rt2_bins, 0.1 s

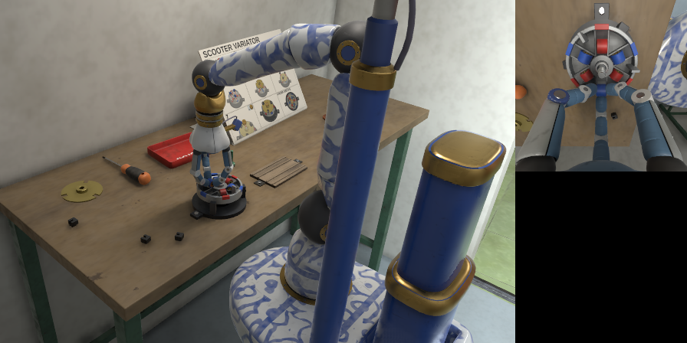R 363 35 84, 0 -1 -100, -87 49 -1, 12, tips 0 -15 146, 13 8 146, -10 6 144. Base. Camera -329 700 667, 55 -67 -50, -75 -66 6

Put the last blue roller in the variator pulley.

0 128 128 126 128 128 128 255 128 128 128 128 128 128 128 128 128 128 128 128
